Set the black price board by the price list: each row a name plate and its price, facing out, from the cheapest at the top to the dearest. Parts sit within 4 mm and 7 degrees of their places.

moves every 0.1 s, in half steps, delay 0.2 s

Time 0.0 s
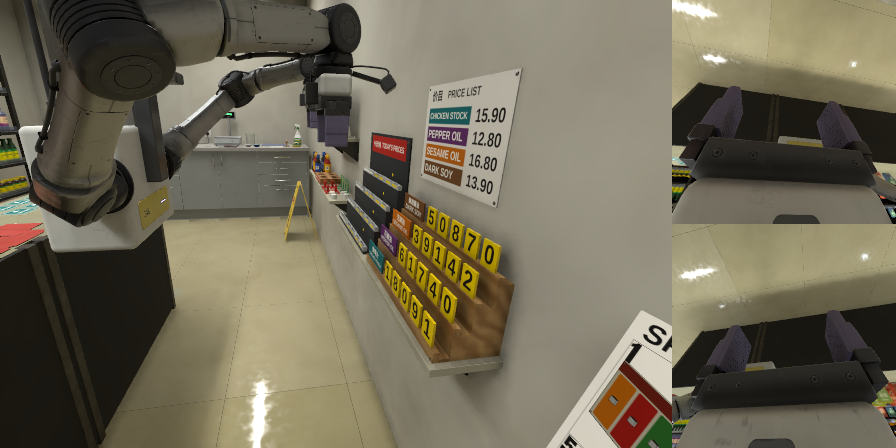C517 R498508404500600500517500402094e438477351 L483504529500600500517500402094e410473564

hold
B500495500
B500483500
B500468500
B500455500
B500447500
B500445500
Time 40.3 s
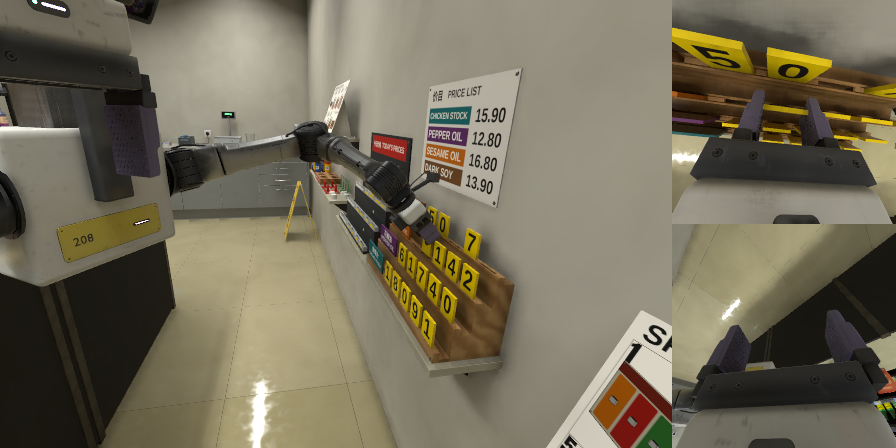C517 R456508301500600500462500407094e377477289 L560564437566574511517500401045e483513497

hold
hold
L486488497
L467476497
L451474516
L441480542e473484559
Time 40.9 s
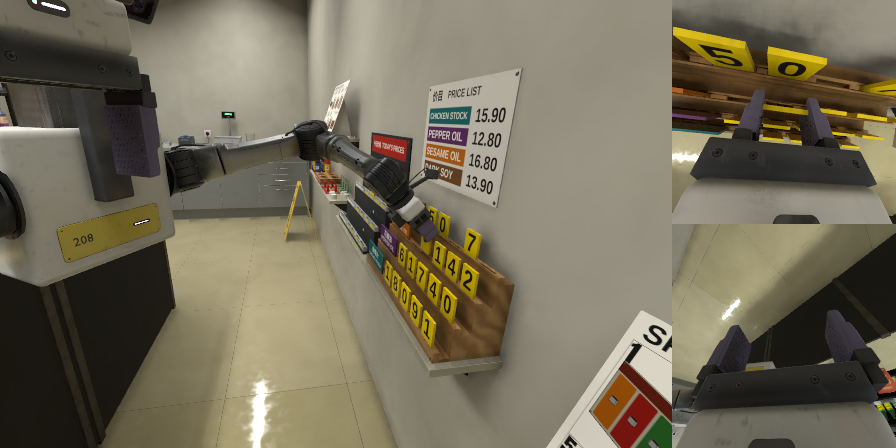C517 R456508301500600500462500408094e377477289 L557562436566574511517500401045e482512498

L451484574e463490578
L466488598e454502592
L475490610
L476488612
L478488611
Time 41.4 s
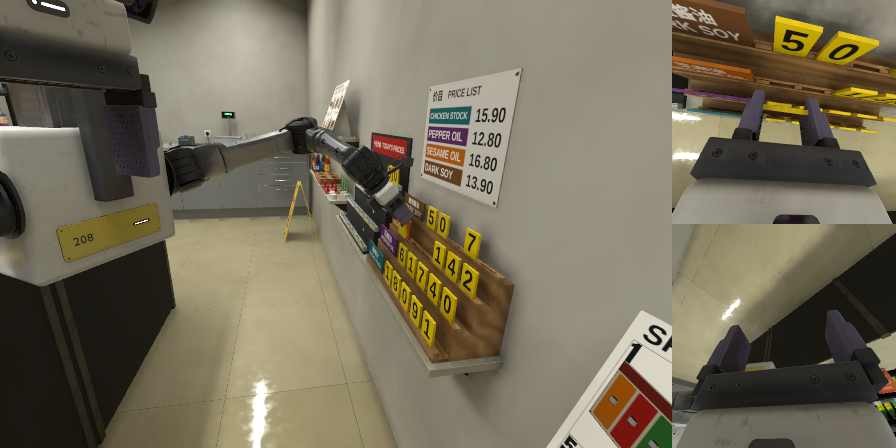C517 R456508301500600500462500407094e377477289 L545557456566574511517500401045e472511520

L477490609
L479490608
L480488610
L481488610
L481490610
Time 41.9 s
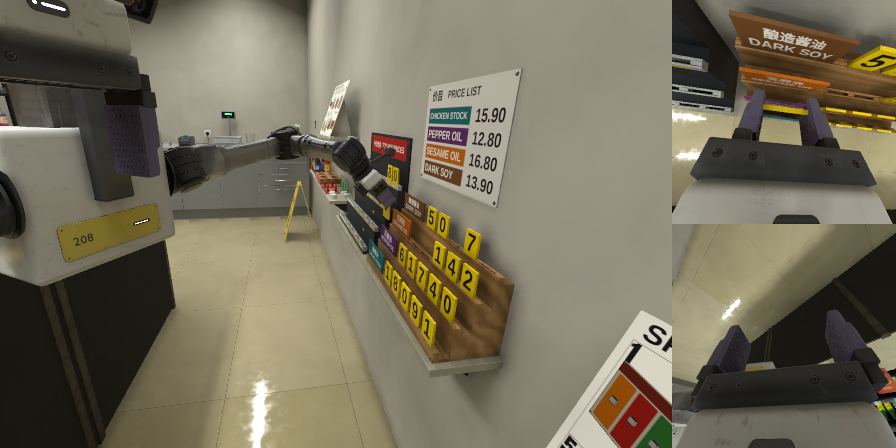C517 R456508301500600500462500408094e377477289 L539554486566574511517500401045e454521542

L484490611
L486488610
L486488610
L489488611
L499490610e461534515
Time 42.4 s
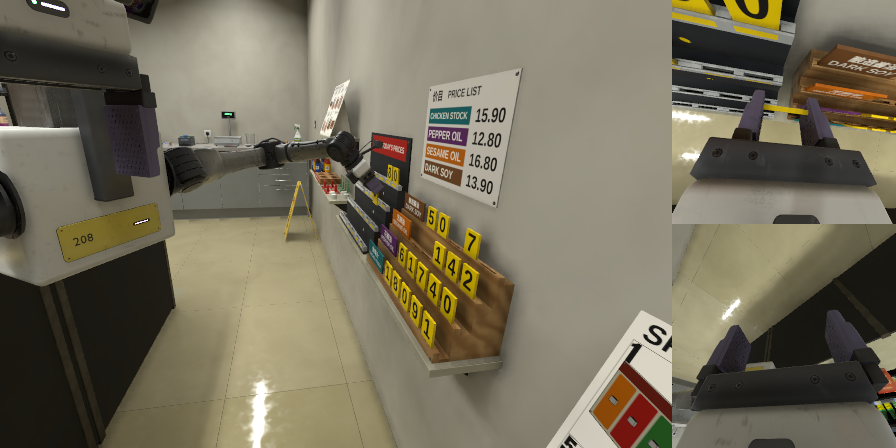C517 R456508301500600500462500408094e377477289 L535551516566574511517500401045e436532553

L512490600e479526506
L534494568
L549502535
L538516511
L517520500
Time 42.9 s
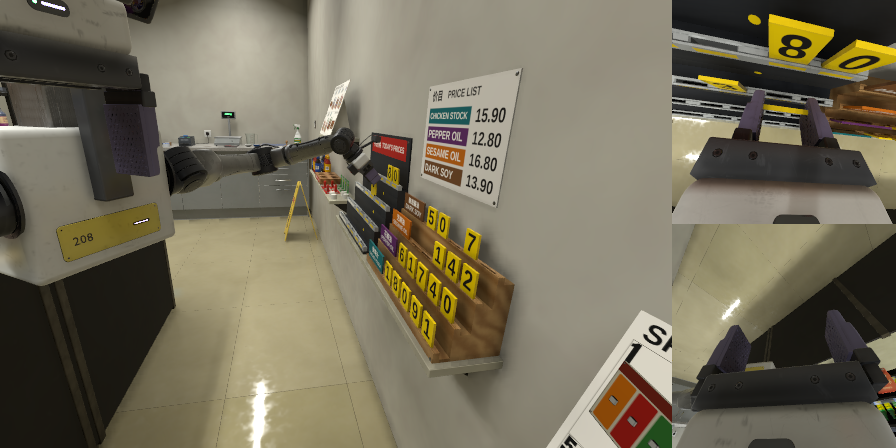C517 R456508301500600500462500408094e377477289 L540550538566575511517500401045e434535555

L503516497
hold
hold
hold
hold
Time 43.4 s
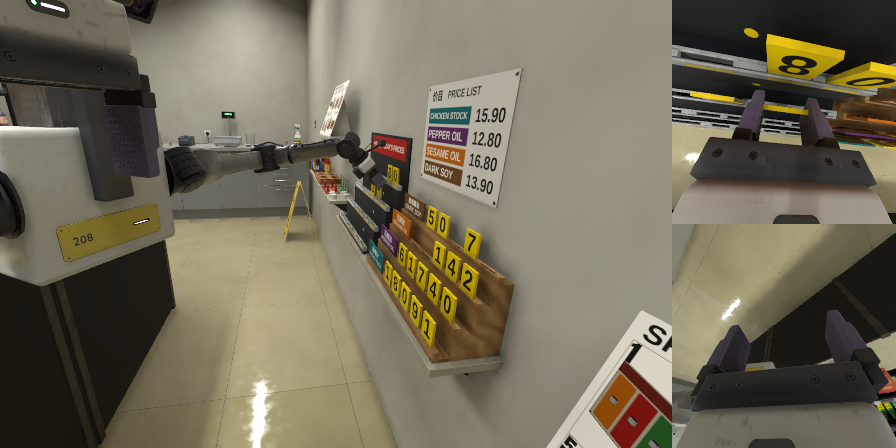C517 R456508301500600500462500407094e377477289 L543553538566574511517500401045e435534554

hold
hold
L500508500
L500518500
L500522500
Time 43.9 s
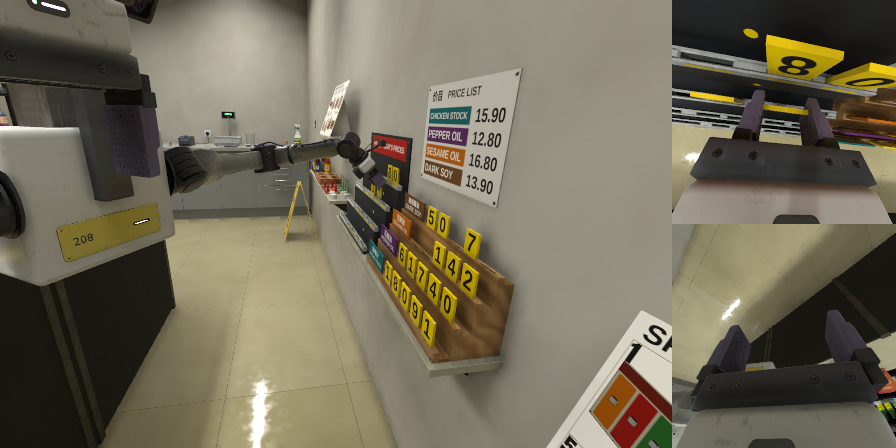C517 R456508301500600500462500407094e377477289 L543553538566574511517500401045e435534554

L500522500
L500520500
L502516499
L502510499
L500502500
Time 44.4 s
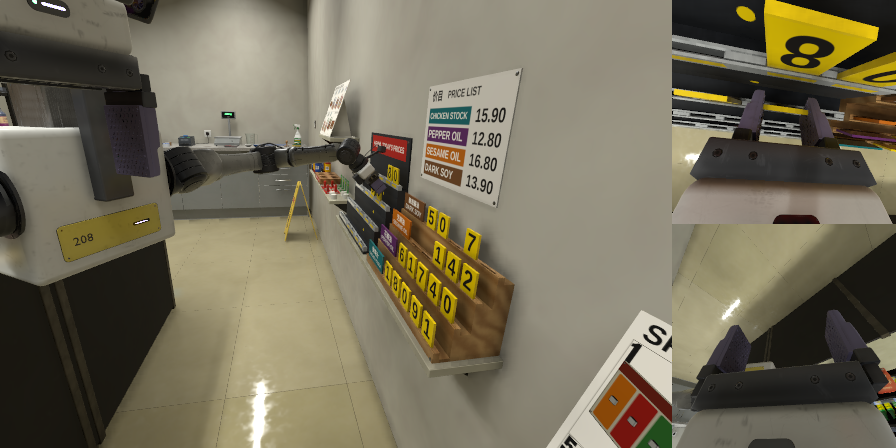C517 R456508301500600500462500407094e377477289 L543559538566574511517500401045e434535554

hold
hold
hold
L500500500500500500510
L500500500500500500505
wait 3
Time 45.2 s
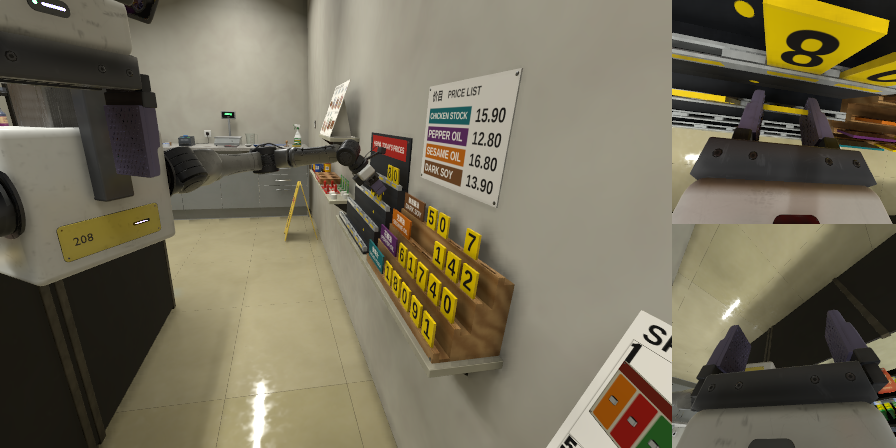C517 R456508301500600500462500407094e377477289 L543559538566574511517500401046e434535554

hold
hold
hold
L486484497
L470466490
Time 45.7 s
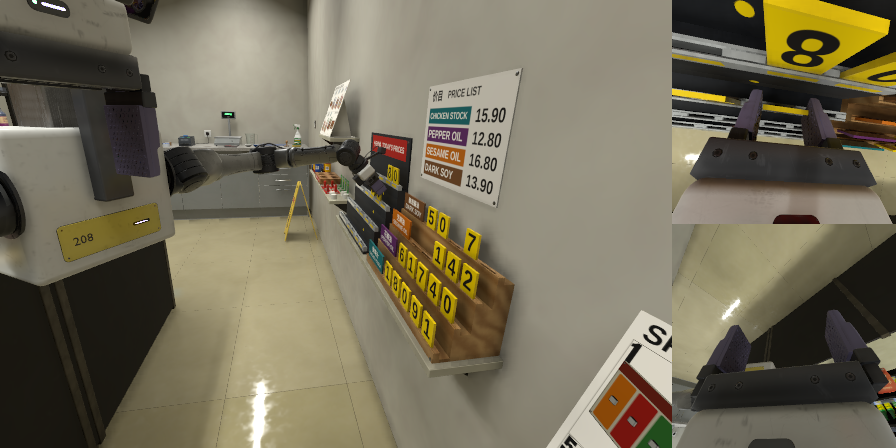C517 R456508301500600500462500408094e377477289 L543559538566574511517500401050e434535554

L465456468
L470458443
L489470414
L508486397
L516494389
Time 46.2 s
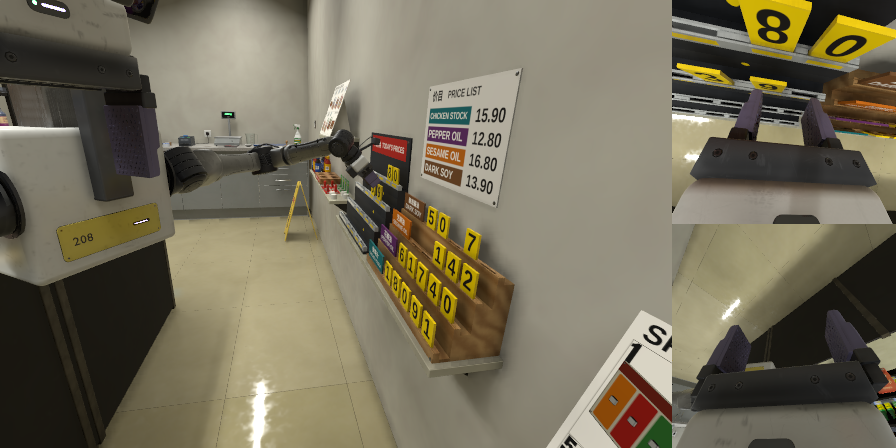C517 R456508301500600500462500407094e377477289 L536550526566574511517500401050e434535555

L518496389
L520498388
L522498389500500500500e565448452
L527496391e566442443
L530496392
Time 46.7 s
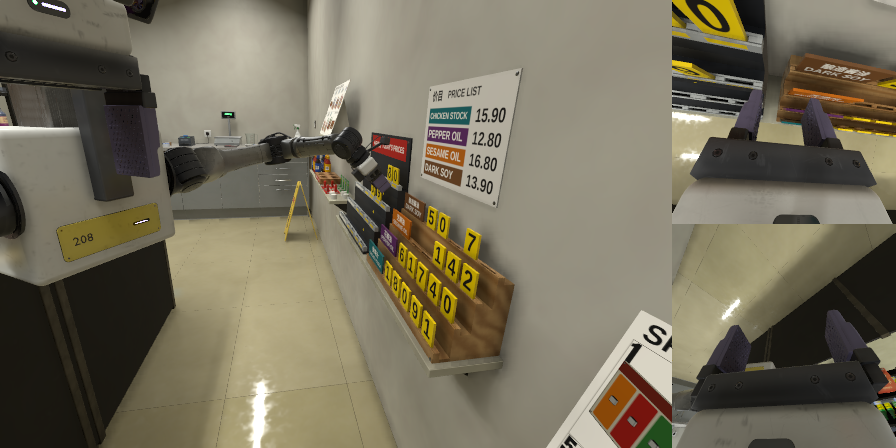C517 R456508301500600500462500407094e377477289 L541549496566574512517500402050e450522545

L534498393
L536500392
L537500394
L537500394e557468412
L537498394e554470405
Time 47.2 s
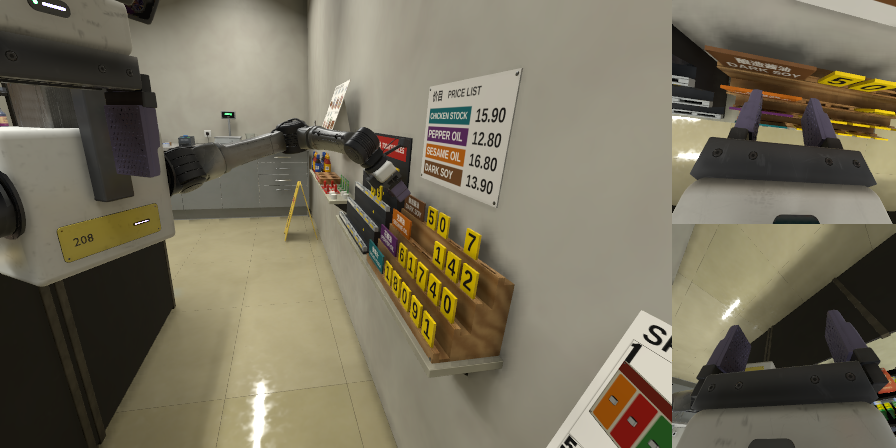C517 R456508301500600500462500407094e377477289 L550548467566574512517500402050e468511525

L538500396e549478403
L536502407
L532504422
L530510448
L525514471
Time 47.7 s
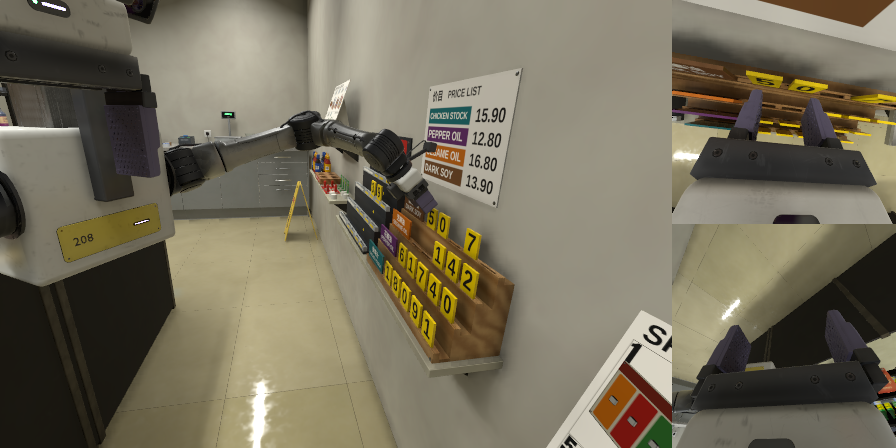C517 R456508301500600500462500408094e377477289 L560548441566574512517500402050e480506500

L513510489
L503504497
hold
L500500500
hold
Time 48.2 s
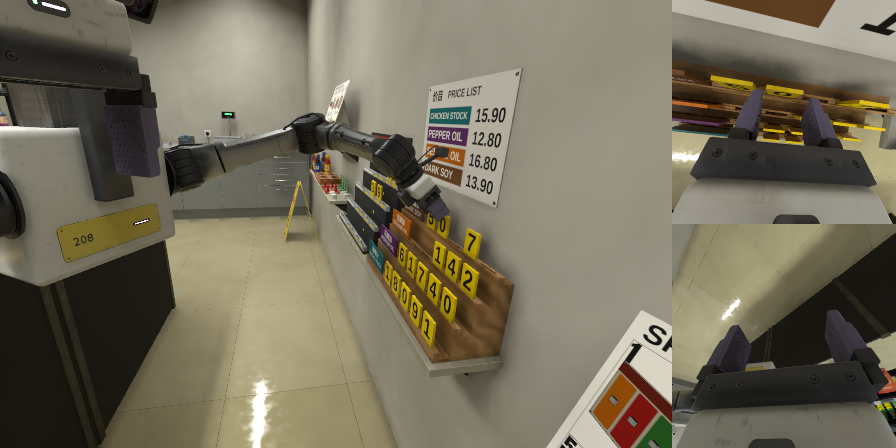C517 R456508301500600500462500407094e377477289 L564551437566574512517500401050e482508495

hold
L512514504
L524526506
L524528506
L518520502
L513516501
L509510501
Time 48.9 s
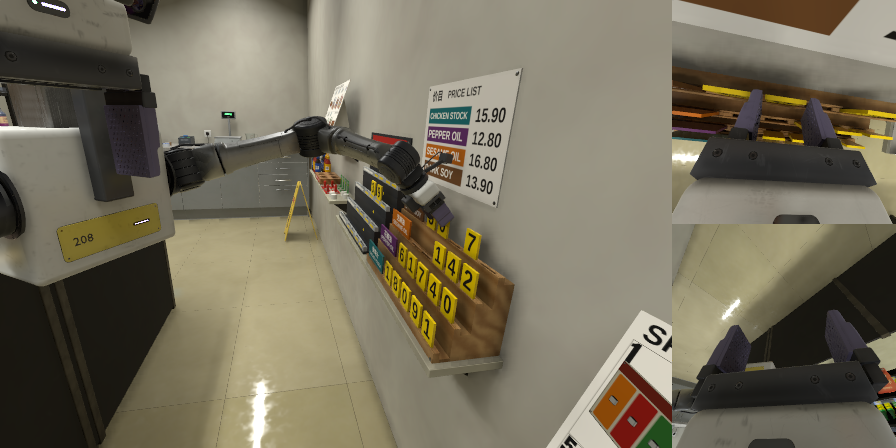C517 R456508301500600500462500408094e377477289 L568555438566574512517500402050e484511493

hold
hold
L500500500500500500488
hold
hold
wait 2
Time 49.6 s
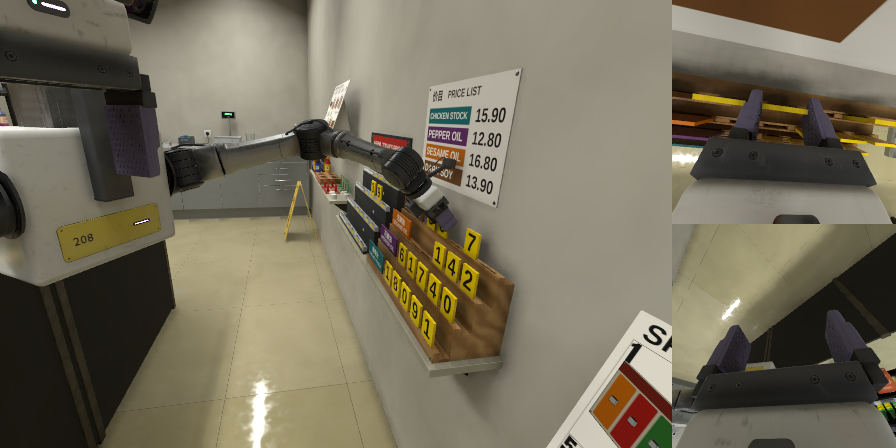C517 R456508301500600500462500407094e377477289 L569557438566574512517500401049e484512493

hold
L500498500
L500492500500500500490
L500482500
L501474502e496482500
L501472502
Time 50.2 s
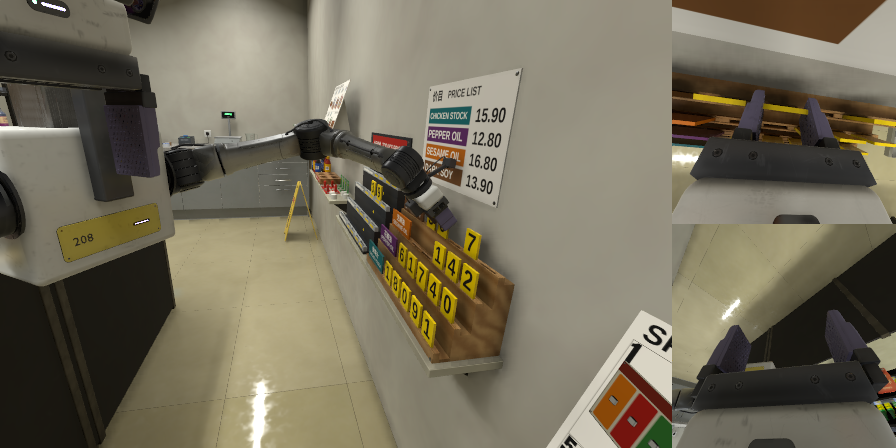C517 R456508301500600500462500407094e377477289 L569556438566574512517500401045e484511493

L500480500
hold
hold
hold
L486486497
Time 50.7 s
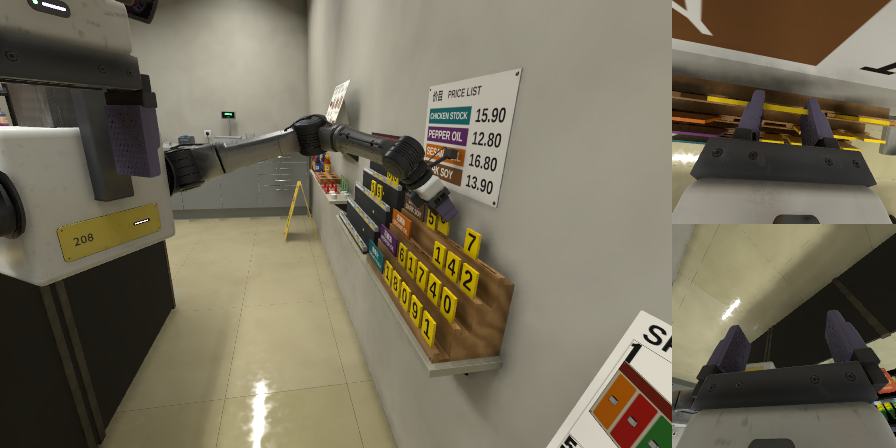C517 R456508301500600500462500407094e377477289 L569551438566574512517500401045e483509492

L470474499
L449476513
L436488535
L441496565e466494581
L455502590
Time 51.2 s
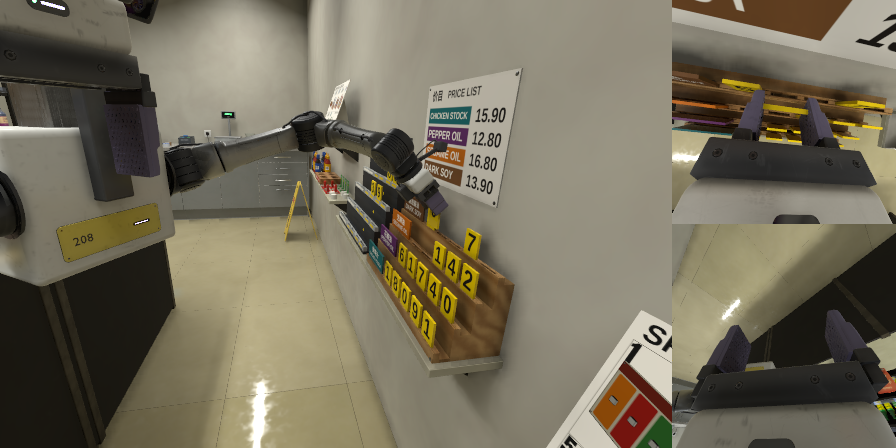C517 R456508301500600500462500408094e377477289 L559547441566574512517500401045e480506501

L464504603
L467504604501500502500
L467504604
L467504604
L469504604e437530577
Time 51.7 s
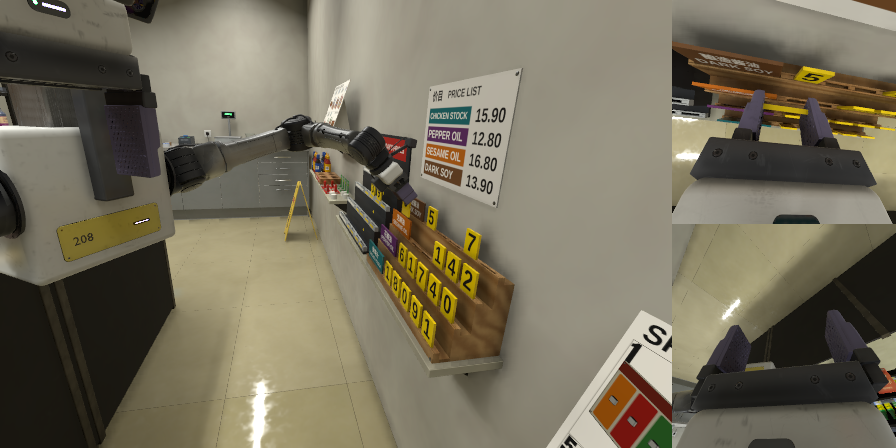C517 R456508301500600500462500408094e377477289 L548548470566574512517500401045e467511526

L469502604
L469502604
L470504603
L476504605
L480504606
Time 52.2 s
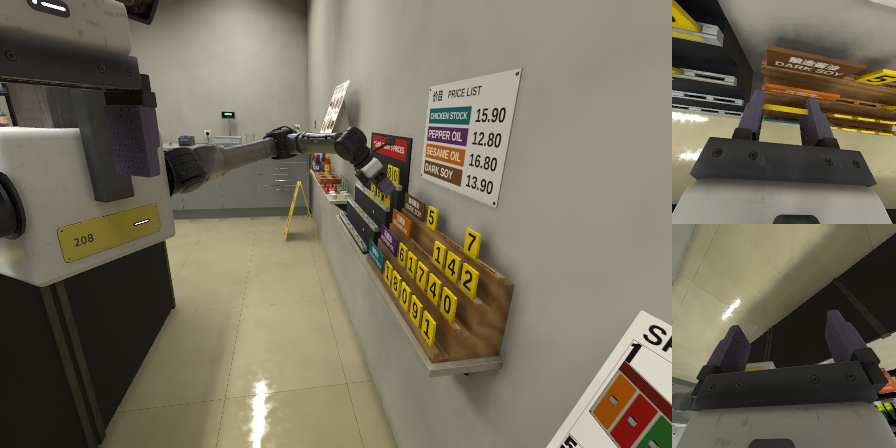C517 R456508301500600500462500407094e377477289 L540548496566574511517500401045e449522545

L490504604
L506502596
L532504567500500500500
L549506533
L538514509
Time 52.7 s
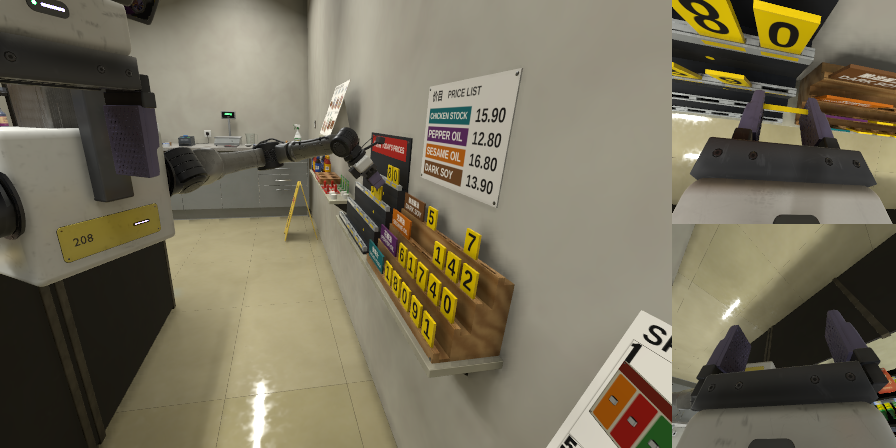C517 R456508301500600500462500407094e377477289 L540550521566575511517500401045e439531552

L515520501
L502516499
hold
hold
hold
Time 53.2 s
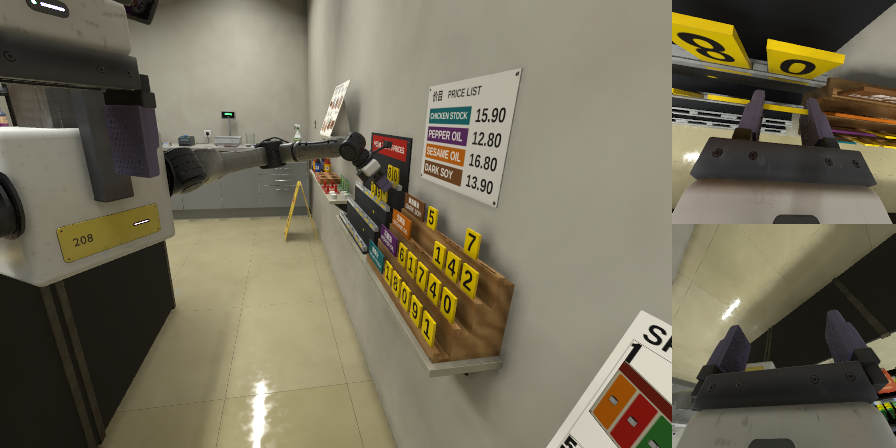C517 R456508301500600500462500407094e377477289 L545553522566574511517500401045e441530551

hold
hold
L500510500
L500518500
L500524500
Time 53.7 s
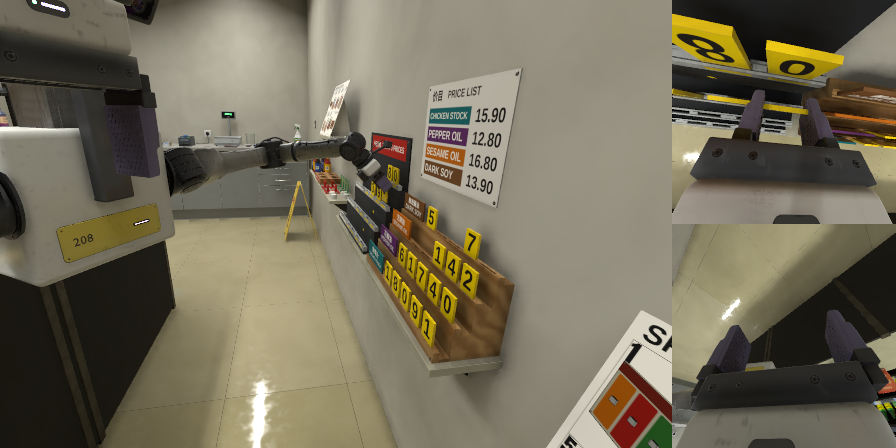C517 R456508301500600500462500407094e377477289 L545553522566574511517500401045e441530551

L500522500
L500520500
L500518500
hold
hold
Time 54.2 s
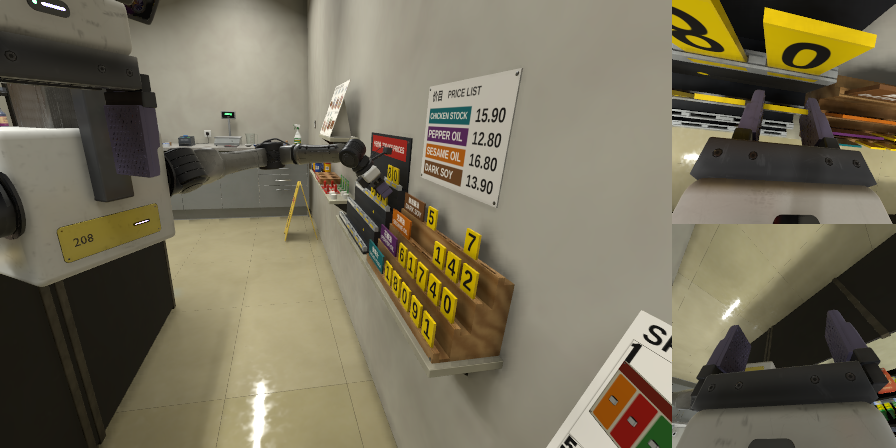C517 R456508301500600500462500408094e377477289 L545559522566574511517500401045e441531551

hold
L500502500500500500510
L500502500500500500505
hold
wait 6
L502498499
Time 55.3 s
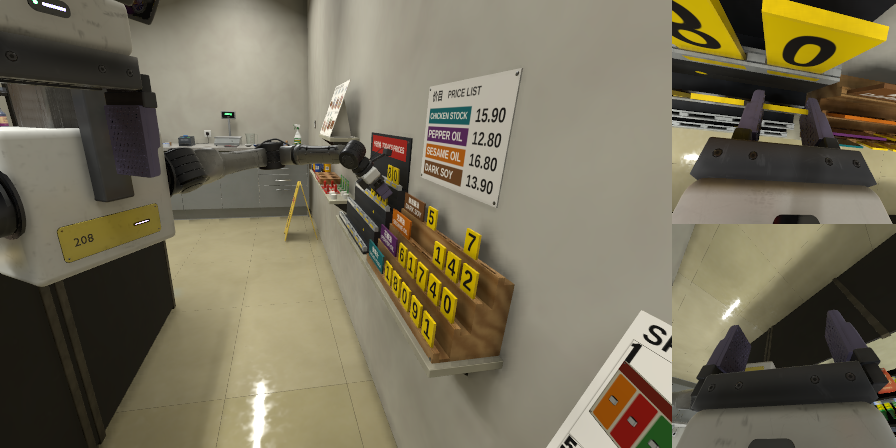C517 R456508301500600500462500407094e377477289 L545559522566574511517500401050e441531551

hold
hold
hold
L484484497
L471468492
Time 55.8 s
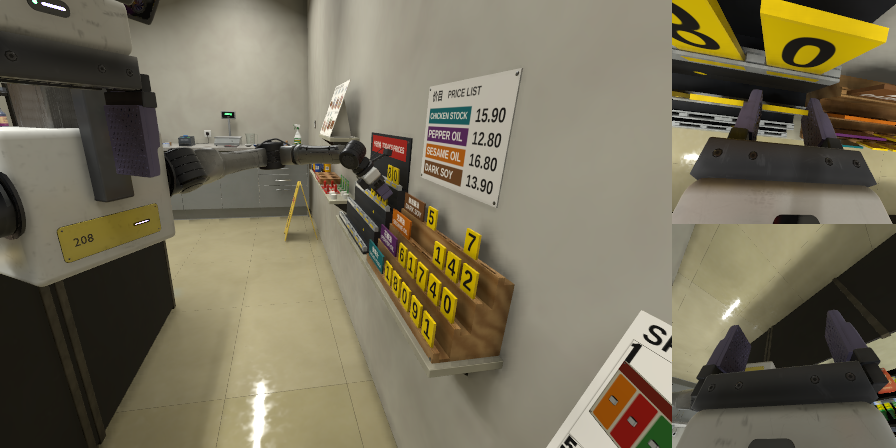C517 R456508301500600500462500408094e377477289 L545559522566574511517500401050e441530551

L465456475
L467454453
L484468425
L504484404e545460472
L519492397e556448462
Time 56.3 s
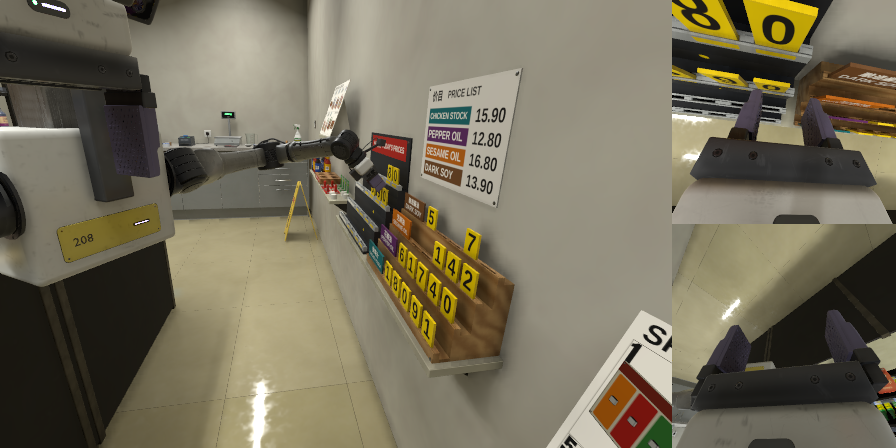C517 R456508301500600500462500407094e377477289 L538550512566574511517500401050e441530551

L523494397e561446453
L528498400e566452443
L533498400e566452437
L537498400e564456431
L539498404
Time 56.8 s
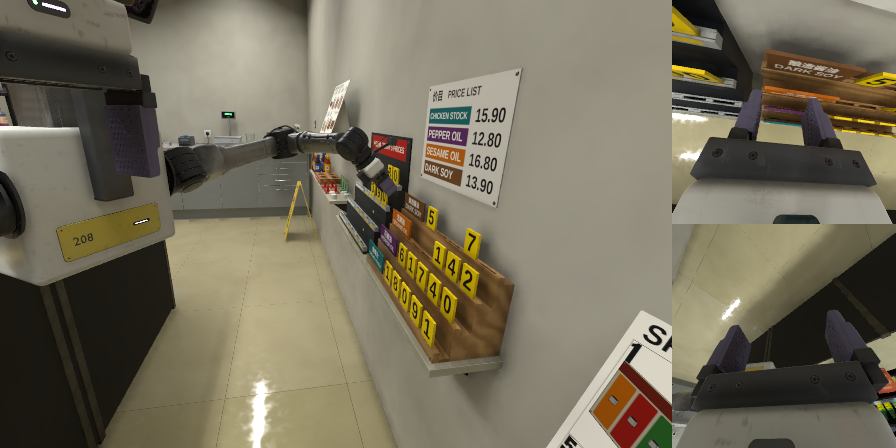C517 R456508301500600500462500407094e377477289 L545548485566574512517500401050e457516538

L541500403
L539500406
L538504415
L536506431e537486433
L530510455e526492450
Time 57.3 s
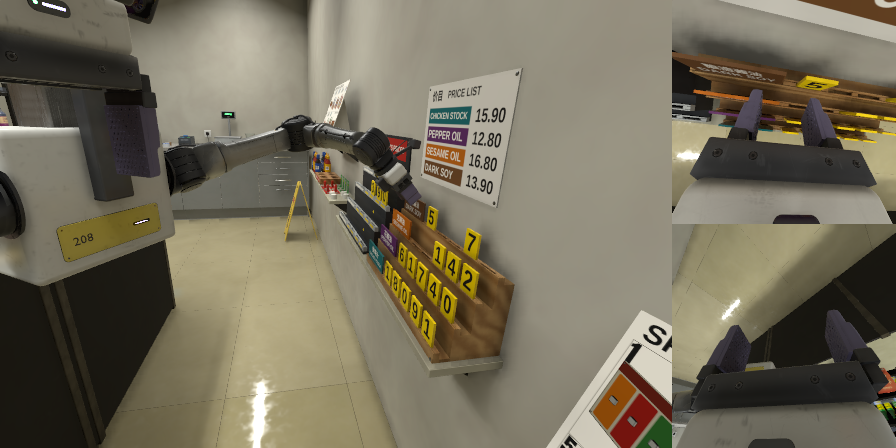C517 R456508301500600500462500408094e377477289 L556548459566575512517500401050e473509517

L524512474e516500468
L513510489
hold
L501500502
hold
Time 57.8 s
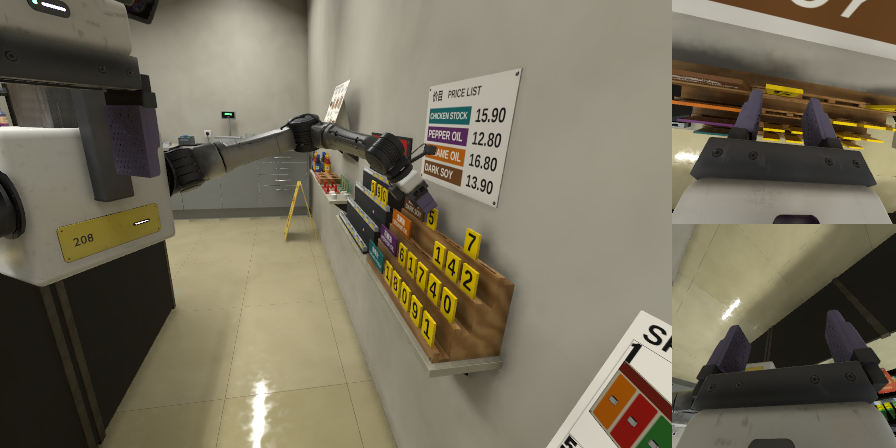C517 R456508301500600500462500407094e377477289 L561551452566574511517500401050e477508509

hold
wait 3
L498500501
hold
hold
hold
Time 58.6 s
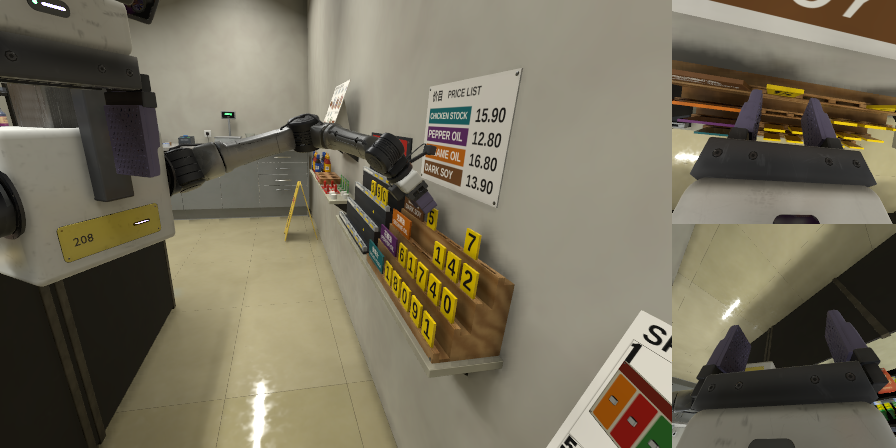C517 R456508301500600500462500407094e377477289 L561551452566574511517500401050e477508509

L513514501
L525526503
L525528503
L518522504
L512516504
L507508502
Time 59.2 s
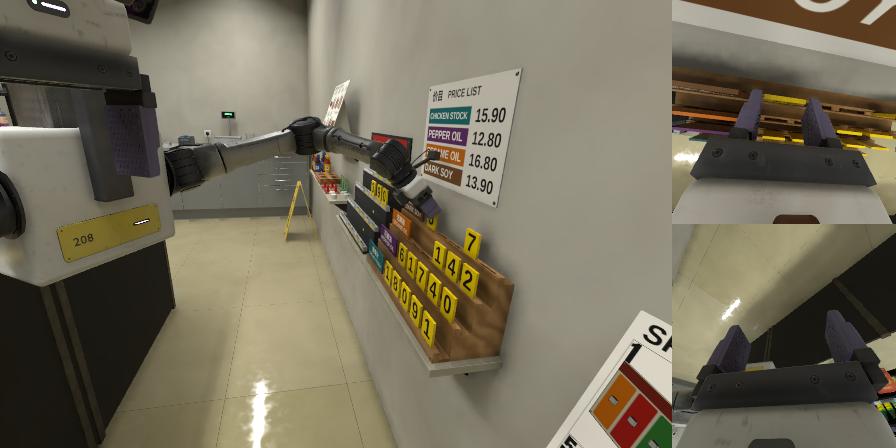C517 R456508301500600500462500408094e377477289 L565555453566574511517500401050e479511507

L504504500
hold
hold
L500498500500498500488
hold
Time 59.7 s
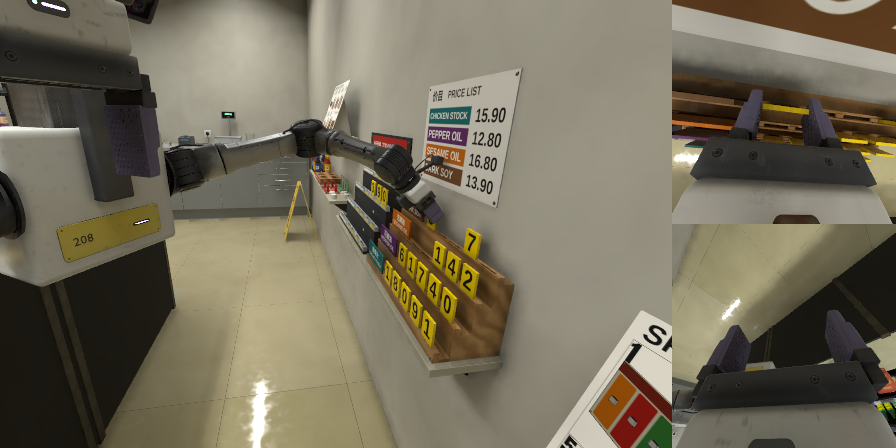C517 R456508301500600500462500407094e377477289 L567557453566574511517500401050e479512506

L499500498500500500500
hold
L500500500
L500492500
L500482500
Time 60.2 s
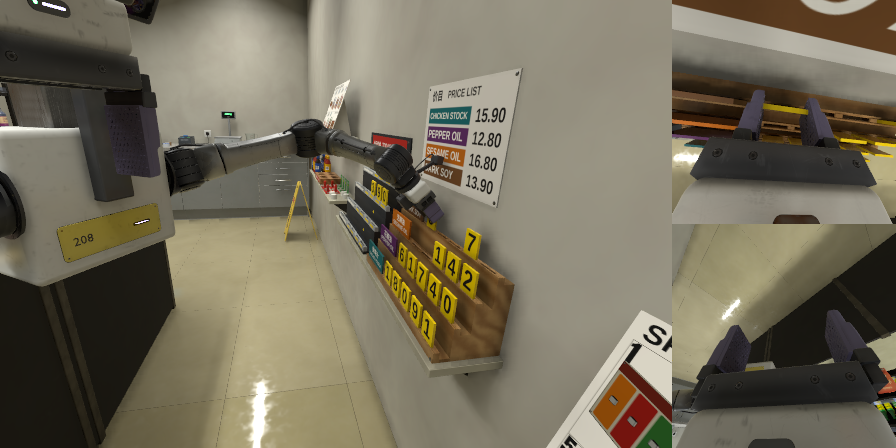C517 R456508301500600500462500407094e377477289 L567557453566574512517500401045e479512506

L500474500500500500490
L500472500e496484500
L500482500
L500492500
hold
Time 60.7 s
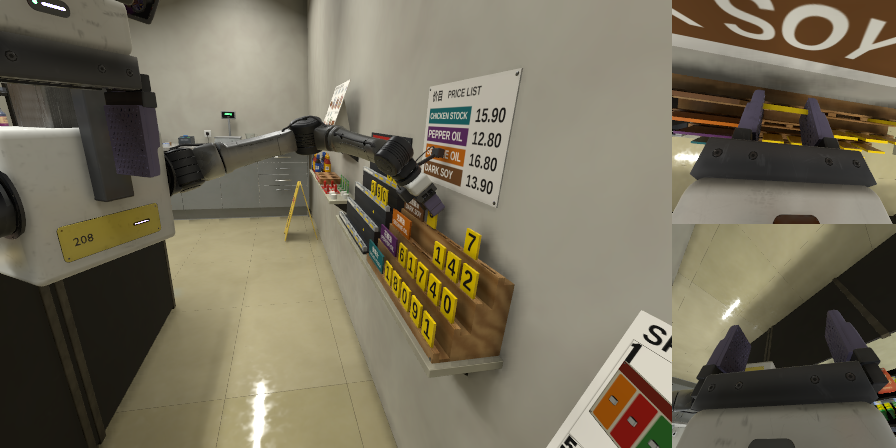C517 R456508301500600500462500407094e377477289 L567551453566574512517500401045e479509506

hold
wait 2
L486488497
L467478497
L447480512
L433492532
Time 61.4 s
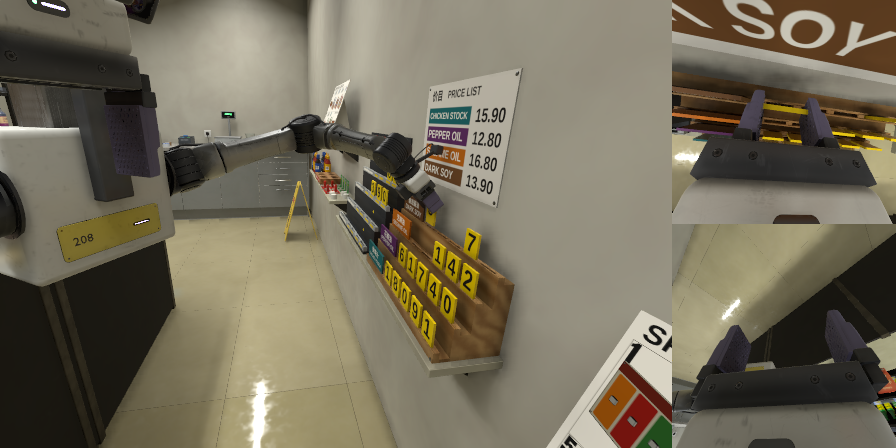C517 R456508301500600500462500408094e377477289 L563549453566574512517500401045e478508508

L435506561e457510578
L444516585e446518589
L453520597e441530588
L454522599e436536586
L456522598
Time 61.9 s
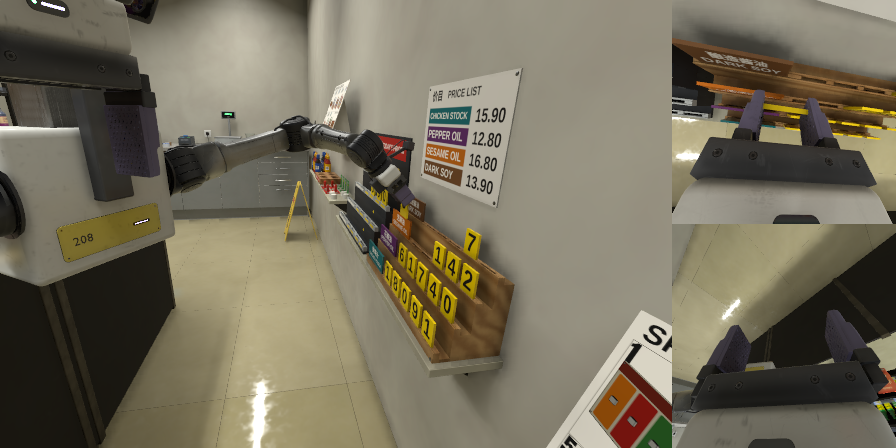C517 R456508301500600500462500408094e377477289 L547550470566574511517500401045e465512528

L458520599
L461520600
L463520601
L465520601
L467520600
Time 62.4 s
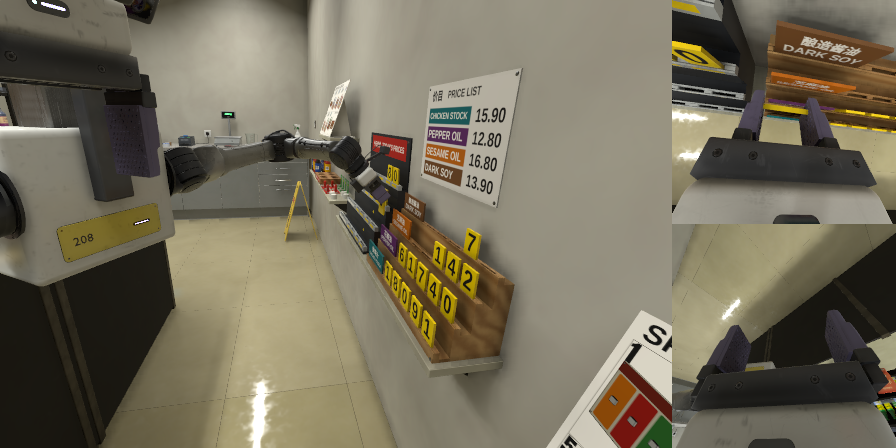C517 R456508301500600500462500407094e377477289 L536556497566574512517500401045e446526548

L470520603
L471520605
L471522605e431558522
L472520602
L472520600
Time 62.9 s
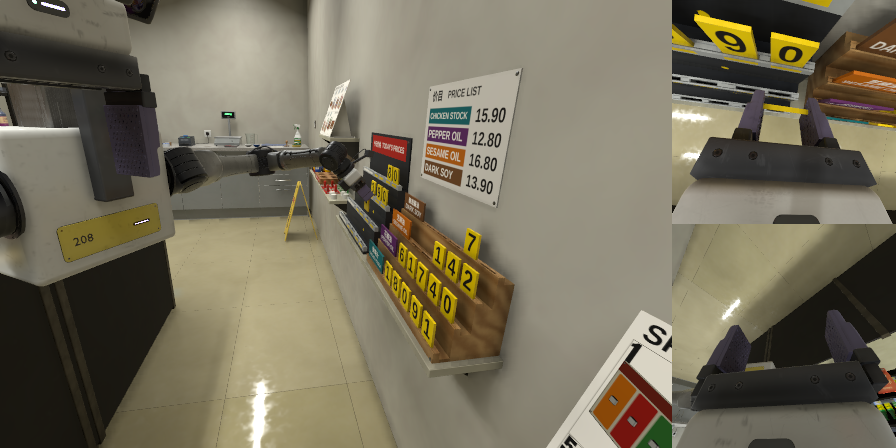C517 R456508301500600500462500407094e377477289 L528561525566575512517500401045e426541557

L473522604
L484520604e459532505
L500518596e479520501
L527512565
L546508532
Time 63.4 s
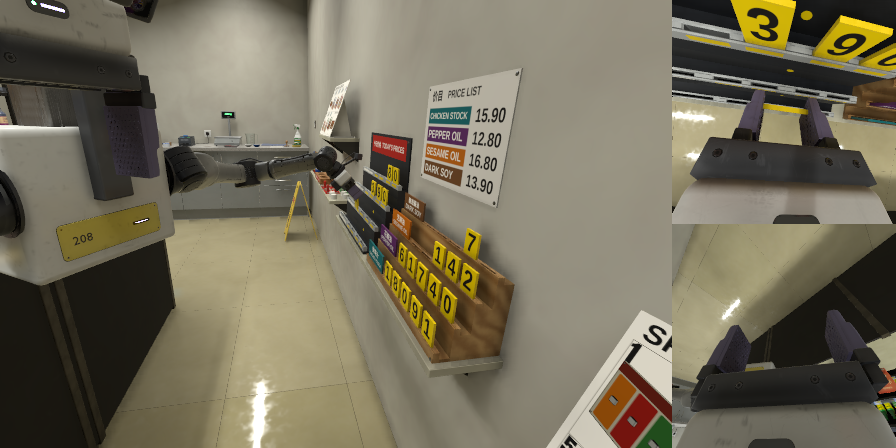C517 R456509301500600500462500408094e377477289 L523567552566575511517500401045e414551559

L538514509500500500500
L516520503
L502516499
hold
hold
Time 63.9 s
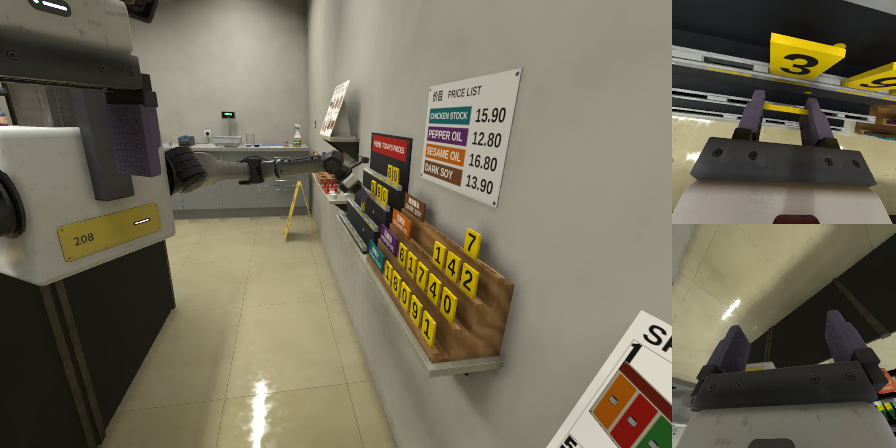C517 R456508301500600500462500407094e377477289 L529571557566575511517500401045e418547559

hold
hold
hold
L500508500
L502516499
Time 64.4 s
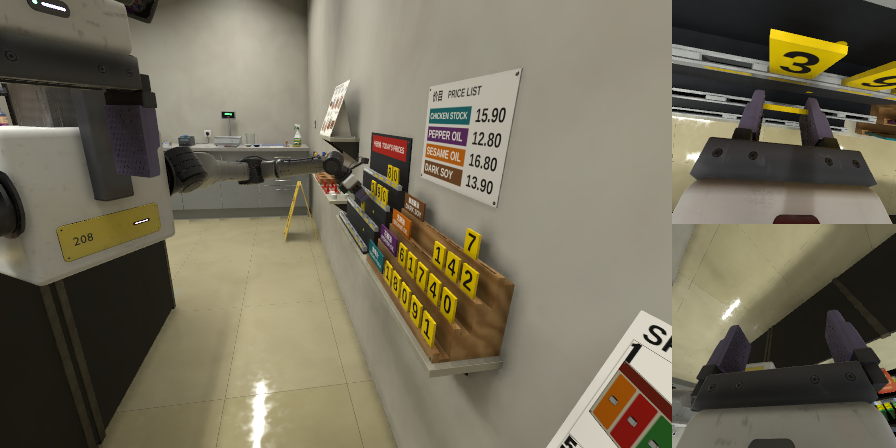C517 R456508301500600500462500407094e377477289 L530571557566575511517500401045e419547559

L500522500
L500522500
L500520500
L500516500
L500510500
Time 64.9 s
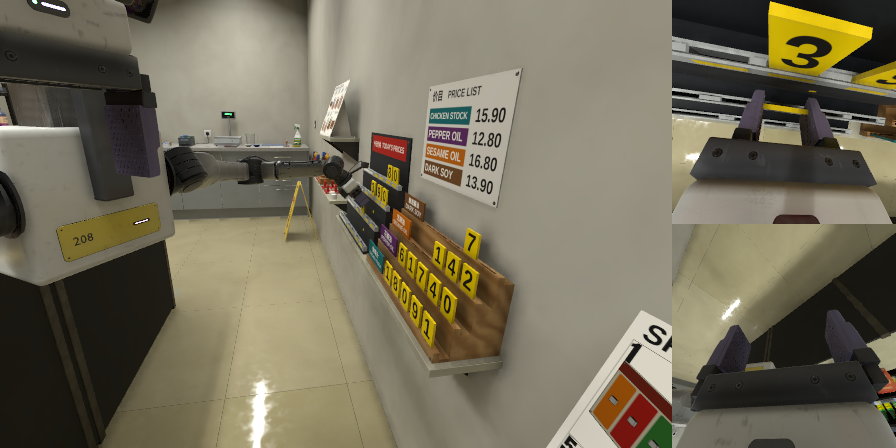C517 R456508301500600500462500408094e377477289 L530576557566574511517500401045e418547559

hold
hold
L500502500500500500510
L500502500500500500505
hold
hold
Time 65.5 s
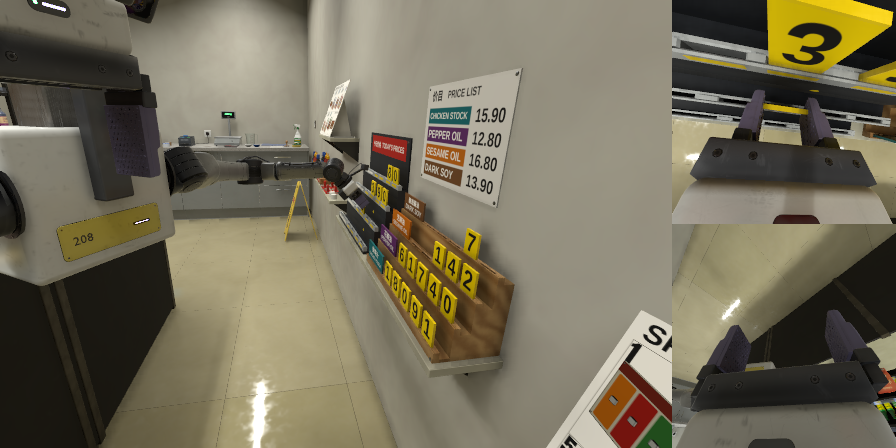C517 R456508301500600500462500408094e377477289 L530577557566574511517500401045e418547559

hold
hold
L500498500
hold
hold
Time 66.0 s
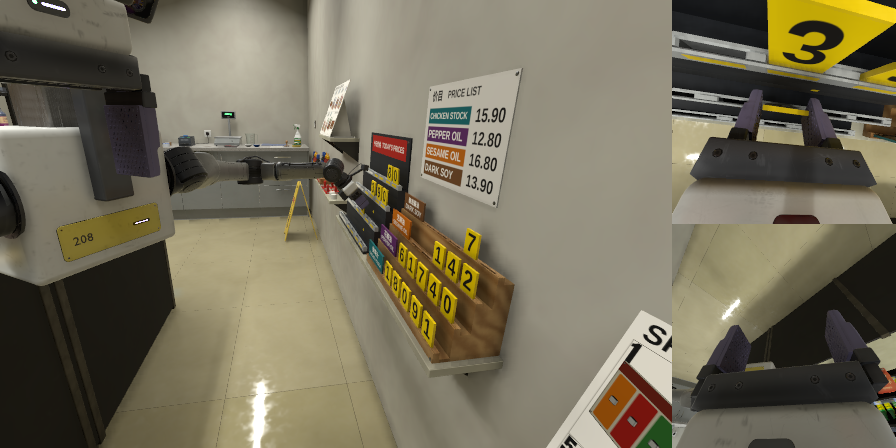C517 R456508301500600500462500408094e377477289 L530577557566574511517500401050e418547559

hold
L486484497e487516500
L471468492
L463460471
L468464448
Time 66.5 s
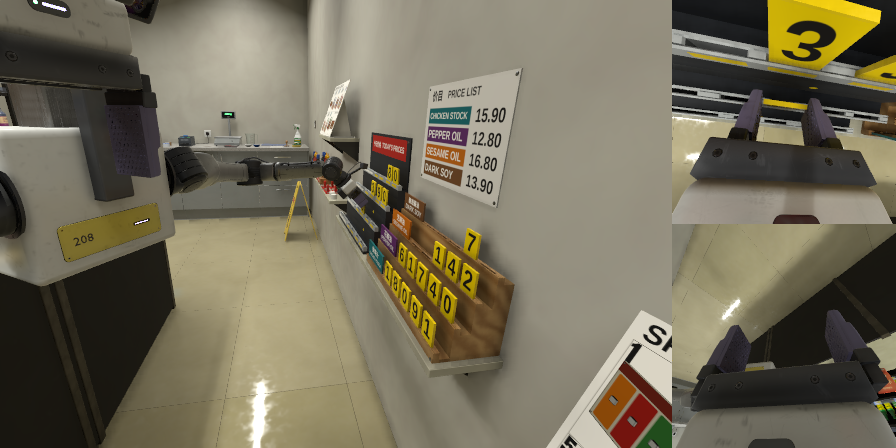C517 R456508301500600500462500408094e377477289 L527574556566574511517500401050e416550559

L487482421
L506502402e526486496
L513514393e540482493
L511514393
L510514396
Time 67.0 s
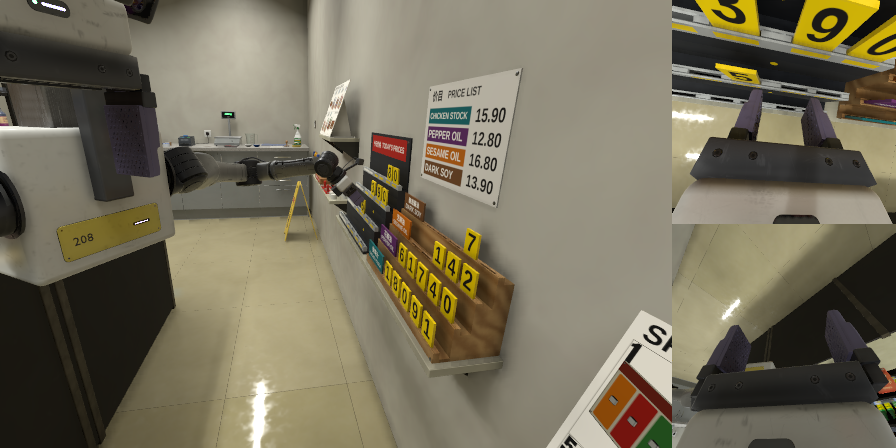C517 R456508301500600500462500408094e377477289 L524570534566574512517500401050e418548559

L512514397
L514512394
L512512395
L512514395
L512514395
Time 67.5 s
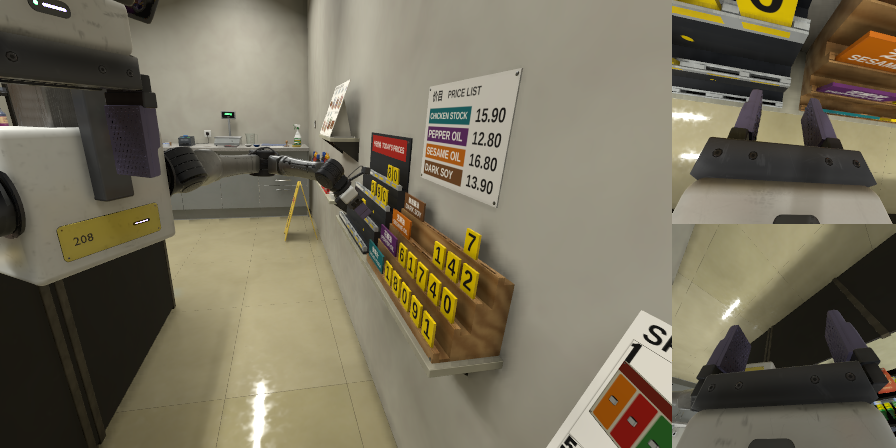C517 R456508301500600500462500407094e377477289 L527574506566574512517500401050e435535554

L511512393e585462447
L511512393
L512514395
L512512395
L512512395
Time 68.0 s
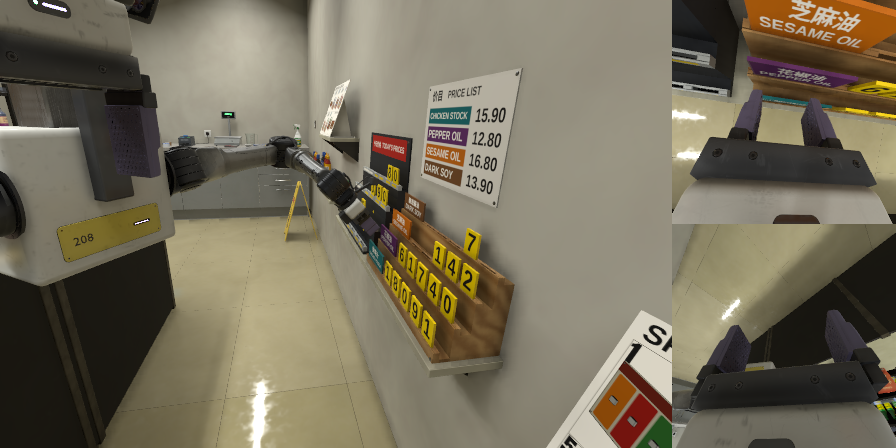C517 R456508301500600500462500407094e377477289 L530578477566574512517500401050e458525539

L512512395e570476414
L512512395
L512512395
L510514396
L512512395e547496403
